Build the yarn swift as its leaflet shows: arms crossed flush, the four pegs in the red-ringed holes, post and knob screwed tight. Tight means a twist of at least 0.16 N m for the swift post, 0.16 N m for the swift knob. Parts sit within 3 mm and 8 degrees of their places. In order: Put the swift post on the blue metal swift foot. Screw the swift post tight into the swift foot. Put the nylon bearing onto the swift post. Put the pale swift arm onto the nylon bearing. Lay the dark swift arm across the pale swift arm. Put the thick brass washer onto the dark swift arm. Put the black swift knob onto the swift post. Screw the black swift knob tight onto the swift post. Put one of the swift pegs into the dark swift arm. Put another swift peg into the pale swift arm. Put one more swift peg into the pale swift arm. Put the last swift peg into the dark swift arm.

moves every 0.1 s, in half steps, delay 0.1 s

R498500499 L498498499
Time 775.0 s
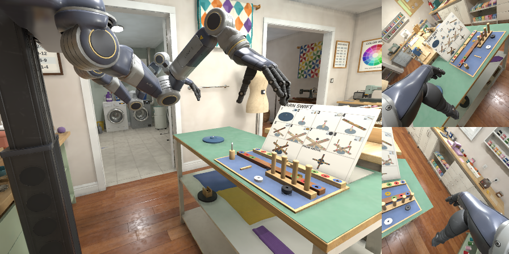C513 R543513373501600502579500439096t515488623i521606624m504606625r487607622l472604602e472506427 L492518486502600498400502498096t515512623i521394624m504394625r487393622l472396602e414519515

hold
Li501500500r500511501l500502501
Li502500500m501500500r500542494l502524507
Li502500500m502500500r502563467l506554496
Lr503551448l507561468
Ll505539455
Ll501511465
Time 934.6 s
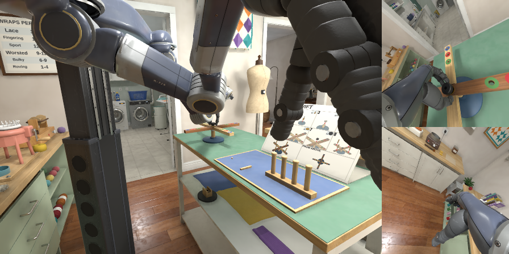C513 R519513276502600500514500401096t515488623i521606624m504606625r487607622l472604602e505506364 L533565552500600500581500442035t515479624i524429625m506429625r490459560l478460554e511532473

L498496499502402501500
L498496499502440501500r500500502
L497496498500480500500r500500502l501500502
Lr500500502
Lr500500502
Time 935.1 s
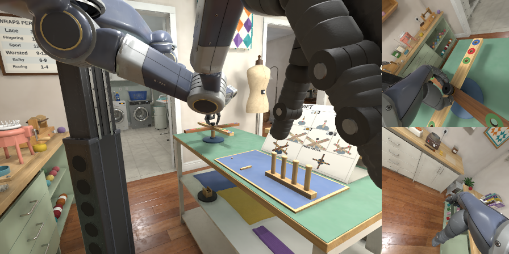C513 R518512277502600500514500401096t515488623i521606624m504606625r487607622l472604602e506506364 L533564552499600500599501485035t515479624i524429625m506429625r490459563l479461559e518521481

L498498499500500500500r500500502l500500501
Lr500500502
Lt500495500i500505500m500504500
L497498498500504500500
L497498498500506500500t500495500i500505500m500504500
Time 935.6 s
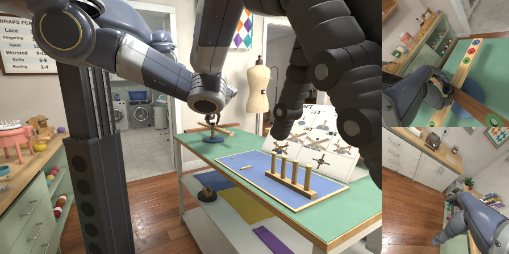C513 R519512277502600500514500401096t515488623i521606624m504606625r487607622l472604602e505506364 L533564552499600500599501484028t515475624i524432625m506432625r490459566l479461560e518521481

L498498499501508498500t500496500i499500500m500504500
L498498499501520498500t500501500m500504501
L498498499500538500500t500495499i499504499m500502500
L498500499500558500500t501483495i499510497m500506497r500500498l500500498
L498500499500578500500t502474492i499514497m499510495r500500497l501500497
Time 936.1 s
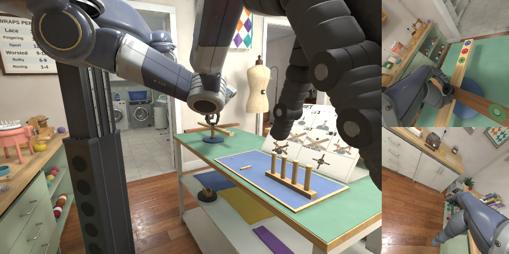C513 R518513276502600500514500401096t515488623i521606624m504606625r487607622l472604602e505506364 L533564552500600500590500457025t516474624i523433625m506434625r490459565l479461559e514528476

L498498499500590500500t502476492i499512497
L498498499500592500500r500500497l501499497
L498498499500592500500t502476492i498513496m500511496r500500497
L498498499500592500500t502474490i498514495m500512495l500500498
L498498499500594500500r500500497l500500498
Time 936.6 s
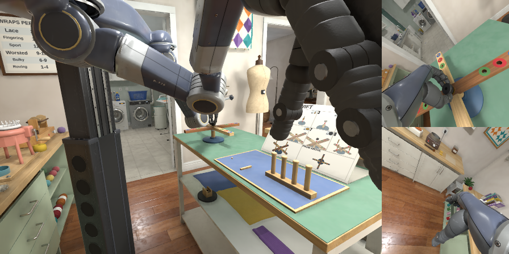C513 R518512276502600500514500401096t515488623i521606624m504606625r487607622l472604602e505506364 L533564552500600500527500404023t515472624i524434625m505434625r491459560l479460555e499542466

L499498497500594500500t502474491i498513496l500500498
L498498499501592498500r499499497l500499498
L499498497501592498500
L499498497500588500500t500475491m501510496l500499498
L502498497500578500500
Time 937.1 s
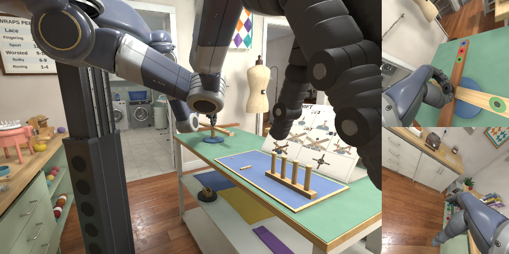C513 R518512277502600500514500401096t515488623i521606624m504606625r487607622l472604602e505506364 L532564552500600500445500416023t520472624i523433625m505435624r490459557l478459552e490546467

L502498497498570499500t495477492m501508496r500499499l500499499
L503498495498568499500
L501498494498568499500t491477492m500507497r500499499
L501498494500566500500t490477492i499513496r500499499
L501498494498568499500t489477492m501508497
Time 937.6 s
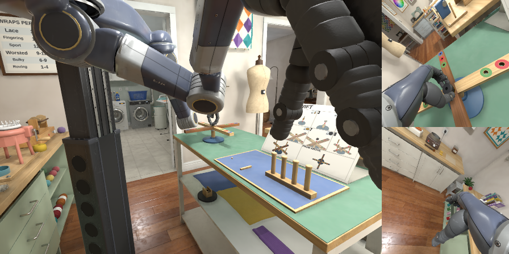C513 R519512277502600500514500401096t515488623i521606624m504606625r487607622l472604602e506506364 L533564552500600501407500463022t523472624i523434625m505436624r490458556l478458551e491542477

L499498495498568499500t488477491
L496498500500552500500i499509498m501509497
L497498501500526500500t487478492i499508498
hold
Lt486480492i499506498m500511496
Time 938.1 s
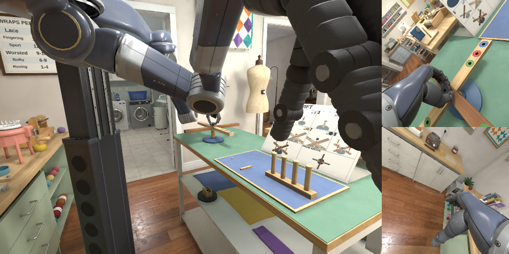C513 R518513276502600501514500401096t515488623i521606624m504606625r487607622l472604602e505506364 L533564551500600500400500499018t522470624i523438624m506434625r490457556l478458551e491538485

Lt486481493i500505499m500510496
Lt494491497i500502499m500505498
Lt501500500i499500500m500501500
Lt500501500i499498500m500499500
Lt499503500i500497500m500497500
L495498504t498503500i500497500m500496500
Lt495508500i500492500m500493500r500501502l500501501
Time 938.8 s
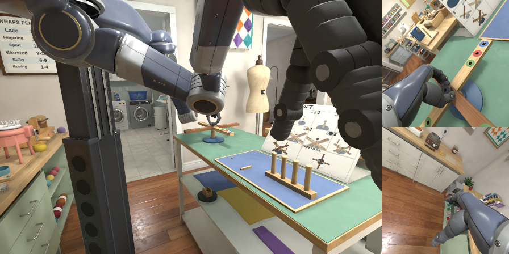C513 R519513276502600500514500401096t515488623i521606624m504606625r487607622l472604602e505506364 L533564552501600500400501500024t524473624i523435625m506432625r490457556l478458551e491537485

Lt492509500i500490500r500503503l500500503
Lt491508500r500502506l500501504
Lt495503500i500497500r500501504
Li500500501l501502505
Lt500499501r500500502l501502503
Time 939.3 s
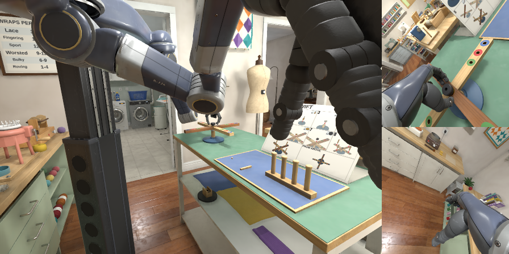C513 R519513277502600500514500401096t515488623i521606624m504606625r487607622l472604602e506506364 L533564552500600500400500499041t515482624i523425625m506426625r490460561l478459555e491537486

Lr500500502l501501503
Lr500500502
Lt500499500r500500502l500500501
Lr500500502l500500501
Lr500500502
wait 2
L496500500
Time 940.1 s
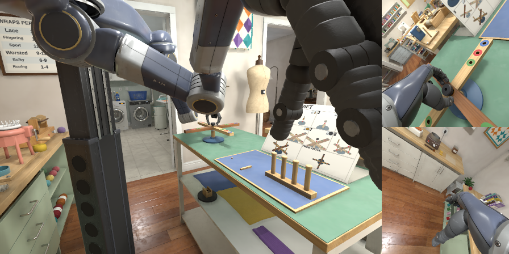C513 R518513276502600500514500401096t515488623i521606624m504606625r487607622l472604602e506506364 L533564552500600500400500499040t515481625i523426626m506426625r490460566l478461560e491537485

hold
L498498499
hold
Lt500495500i500505500m501503501
L497498501500490500500t500489500i500511500m501511501
L497498501500478500500t501491498i500505499m500503499l500500499
L497498498500476500500t500499500i500503500m500503500l501500500
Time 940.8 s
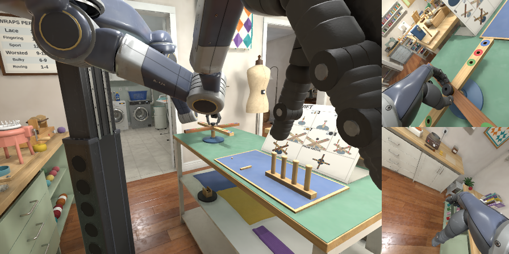C513 R518512276502600500514500401096t515488623i521606624m504606625r487607622l472604602e506506364 L533564552500600500400500494027t515475625i523433626m507432626r490460566l478461560e491538484

L498498499500480500500t501494499i500504499m500504499
Lt502484496i499511498m500510498r500500498l500500498
Lt503472491i498515496m499514495r500500497l500500497
L498498499501502498500t504469488i498516495m499514494
L498498499501508498500t504471489i498514495r500500497l501499497
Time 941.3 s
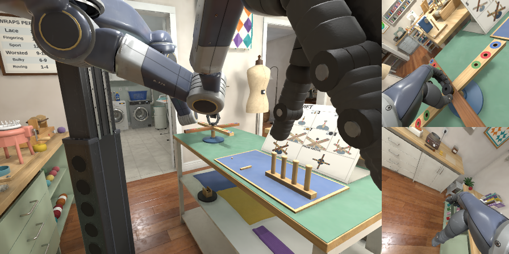C513 R518513276502600500514500401096t515488623i521606624m504606625r487607622l472604602e505506364 L533564552500600500402500483023t515473624i524435625m506435625r490460564l479461557e491539482

L498498499500520500500t503473491i498513496m500512495r500500497
L498496499500532500500t503476492i498512496m500511496l501499498
L498498499500538500500t501478493m500510496r500500497l500500498
L497498498500536500500t499480494i498510497m500508497l500500498
L498496496500522500500t496482495m500506498r500499497l500500498
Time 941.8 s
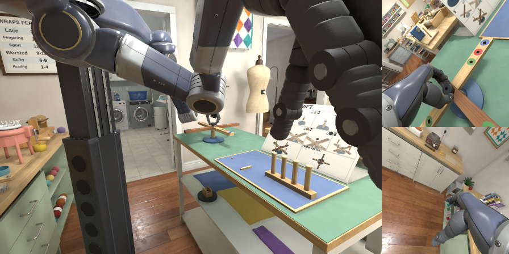C513 R519512277502600500514500401096t515488623i521606624m504606625r487607622l472604602e506506364 L533565553500600500400500507023t520473624i524434626m506436625r490460560l479460554e491535488

Lt494483495i499510497m500505498l500499498
Lt493483495
Lt492483495r499499499
L498498496500504500500t492482495m500506498l500499499
L498498496500522500500
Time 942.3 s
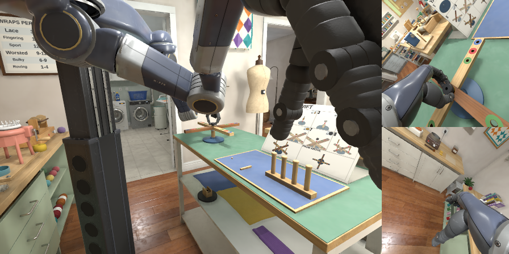C513 R519512277502600500514500401096t515488623i521606624m504606625r487607622l472604602e506506364 L533564553500600500401500513023t520473624i524434626m505436625r490459557l478459551e491535489

L498498496500536500500t491482494r500499499
L498498496500526500500
hold
Lt489482494m501507497r500499500
Lt489481494m501508497
Lt492486496i499508498m501506498
Lt497495499i500503499m500502499
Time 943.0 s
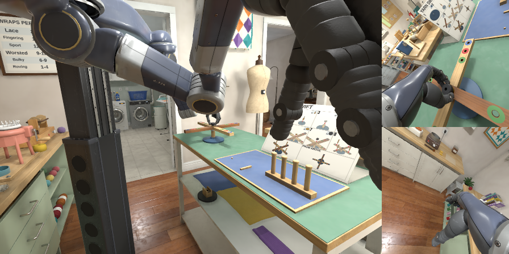C513 R518513276502600500514500401096t515488623i521606624m504606625r487607622l472604602e505506364 L533564552500600500404500529025t521474625i524434625m505434625r490458556l478458551e491532493

Lt500501500i500499500m500499500r500501500
Lt500502500i500498500m500498500
Lt499503500i500496500m500497500
L497498501498502499500t499504500i500496500m500496500
Lt496507500i500493500m500493500r500500503l500502504
L497498498t496505500m501494500r500501504l500501503
Lt496502500r500501507l501502506
Lt497500500l500500503
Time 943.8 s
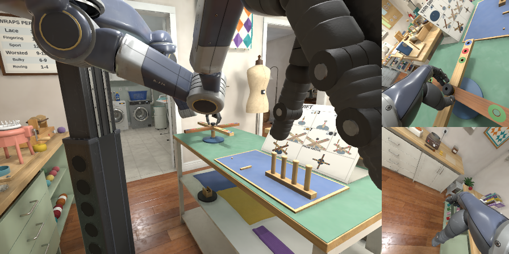C513 R518512277502600500514500401096t515488623i521606624m504606625r487607622l472604602e506506364 L533564552500600499405500530040t518481625i524426625m506426625r490459560l478460554e491532493

Lr500501504l500500503
Lr500500502l500500502
Lr500500502
hold
Ll500500501
hold
L498494499
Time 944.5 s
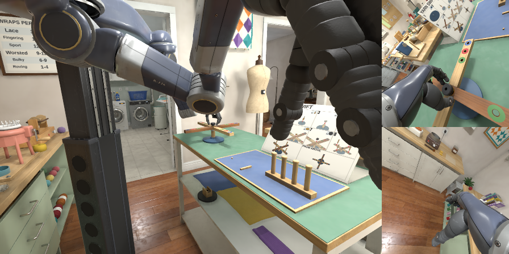C513 R518512276502600500514500401096t515488623i521606624m504606625r487607622l472604602e506506364 L533564552500600499405500530040t515481625i524426625m506426625r490460566l478460559e491532493

L498488499
L499468495l501501501
L503452483501500498500
L517456450504498493500
L530470411504496489500
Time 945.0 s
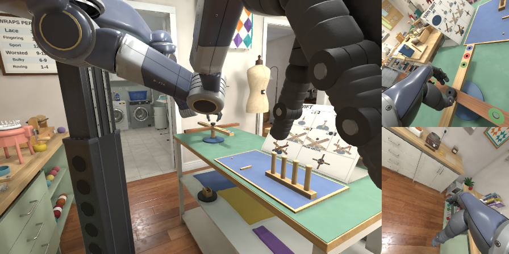C513 R518512277502600500514500401096t515488623i521606624m504606625r487607622l472604602e506506364 L535556548502600501404502530040t515481625i524426625m506426625r490460566l479461560e493533491

L540482387503496486500
L543490377504496484500
L543496377504496484500
L541496376504496484500
L541496376504496484500
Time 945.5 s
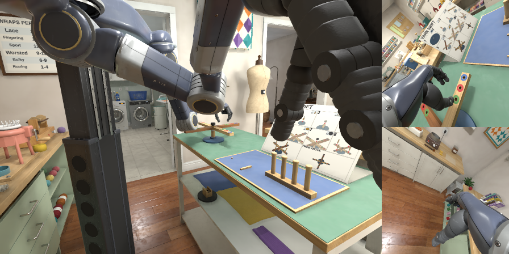C513 R519513276502600500514500401096t515488623i521606624m504606625r487607622l472604602e505506364 L547554516516599506404514526040t515481625i524426625m506426625r490460566l479461560e488547465

L539496375505496482500
L538498374504496481500
L536498373503496483500
L533498374497496489500
L532500376491498495500
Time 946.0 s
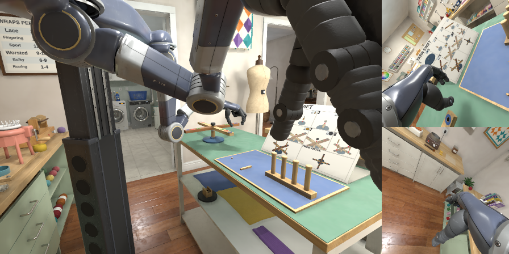C513 R518513276502600500514500401096t515488623i521606624m504606625r487607622l472604602e505506364 L559553481529595510406526522040t515481625i524426625m506426625r490460566l479461560e468552448

L531502377488498497500
L530502376487498499500
L526502374487498499500
L524502373488498497500
L523504372488498497500
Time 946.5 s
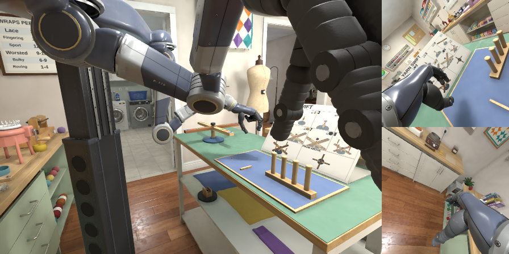C513 R518513276502600500514500401096t515488623i521606624m504606625r487607622l472604602e505506364 L567554447530595500406529517040t515481625i524426625m506426625r490460566l479461560e462551448

L522504374487498499500
L523504375487498499500
L523506384488498500500
L515522418491498499500
L506536457
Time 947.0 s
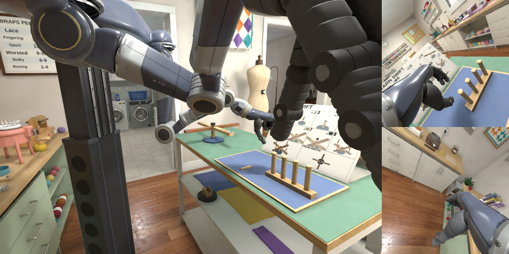C513 R519513276502600500514500401096t515488623i521606624m504606625r487607622l472604602e505506364 L574557416530595491406531513040t515481625i524425625m506426625r490460566l479461560e469552449

L499528486
L497508498498500499500
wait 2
L499500502
hold
L498500503
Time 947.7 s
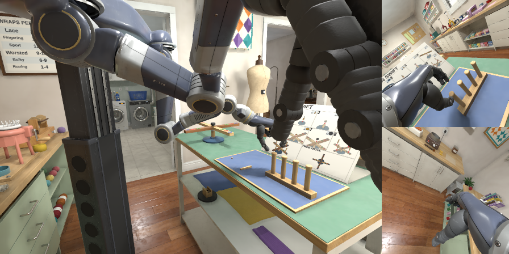C513 R518513276502600501514500401096t515488623i521606624m504606625r487607622l472604602e505506364 L574561414530595490406531512040t515481625i524425625m506426625r490460566l479461560e467552450

L500500504
hold
hold
hold
L499522502t500491500i499508500m500508500
L499544502t500488500i499512500m500512500
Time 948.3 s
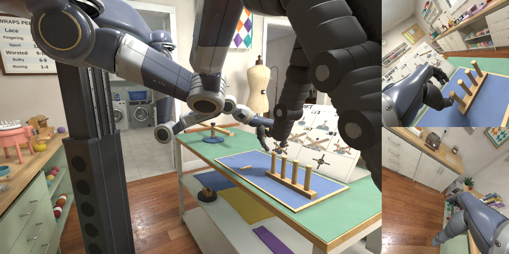C513 R518513276502600500514500401096t515488623i521606624m504606625r487607622l472604602e505506364 L574561414530595490406531512040t515481625i524426625m506426625r490460566l479461560e467552450

L499548502t500488500i500512500m500512500
L499538502501500498500t500497500i500504500m500502500
L497522501t500494498i500503499m500503499r500500499l500500499
Lt500498500i500504500m500504500r500500501l500499500
Lt500497500
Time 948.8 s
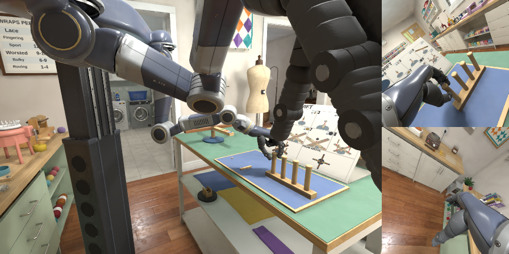C513 R518513276502600500514500401096t515488623i521606624m504606625r487607622l472604602e505506364 L574571414531595491406532512015t515467624i524438625m506437625r490460565l479461559e463552450

Lt500501500i500504500m500503500r500500501
Lt501494498i499502499m500502499r500500499l500500499
Lt501486495i499504498m500505497r500500497l500500497
Lt502481493i499506497m500506496
Li499507497m500507497r500500497l501500497
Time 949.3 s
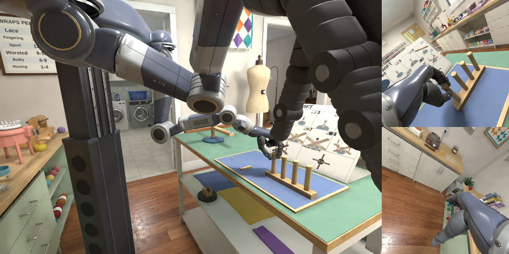C513 R518513276502600500514500401096t515488623i521606624m504606625r487607622l472604602e505506364 L574571414531595491406532512009t515465623i524441625m506441625r490460565l479460558e463552450

Lt502482494i498509497m499509497r500500497
L498498499m499509496r500500497l501499498
Lr500500497l500500498
Lt501483494m500508496r500500497l500500498
Lt501484494l500500498
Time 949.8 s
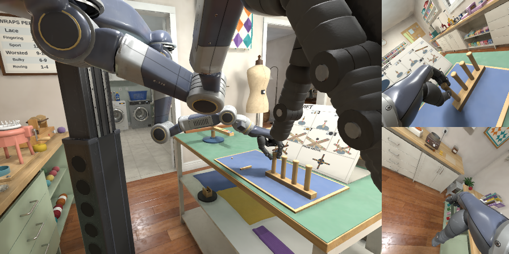C513 R518513276502600500514500401096t515488623i521606624m504606625r487607622l472604602e505506364 L574571414530595491406531512008t516464623i523441625m506442625r490460560l479460554e463552450

Lm500507497r500499497l500499498
L499496502t501485495l500499498
L499490502i499508497
L499482502t501486495r499499499l500499499
L498476499m500506497
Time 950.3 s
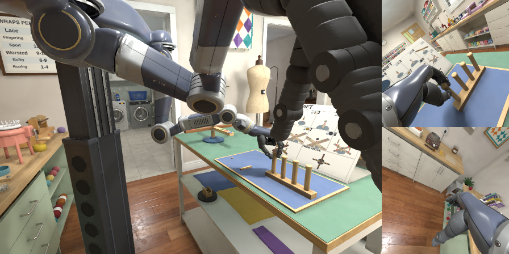C513 R518513276502600500514500401096t515488623i521606624m504606625r487607622l472604602e505506364 L574569414530595491406531512008t516465623i524441625m506442625r490459557l478459551e464552450

L497462501
L498446503r500498499
L497438526500494500500
L496438560500486500500
L494448591500478500500
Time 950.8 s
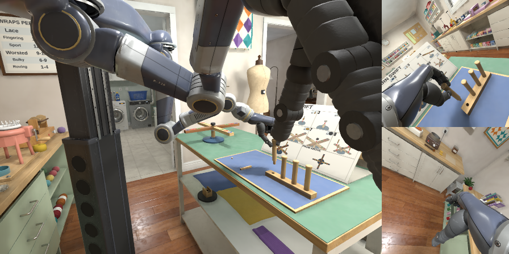C513 R518513276502600501514500401096t515488623i521606624m504606625r487607622l472604602e505506364 L574555421531595492406532508008t516464623i524441625m506442625r490457556l478458551e468552449

L493462613502474501500
L493472625503472499500
L494474628503470499500
L492476627503470499500
L492476627503472499500
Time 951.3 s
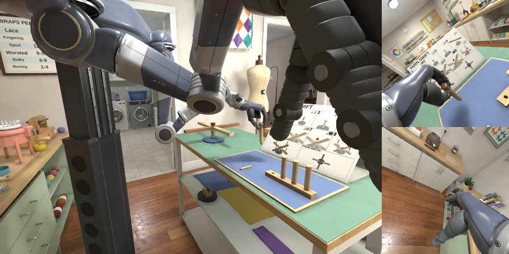C513 R518513276502600500514500401096t515488623i521606624m504606625r487607622l472604602e505506364 L572547454533595502407532483008t516464623i524441625m506442624r490457556l478458551e467552449

L494478628503472499500
L494478628501470498500
L493480629502470501500
L494482628502470501500t500485495e545494521
L494484628499470502500
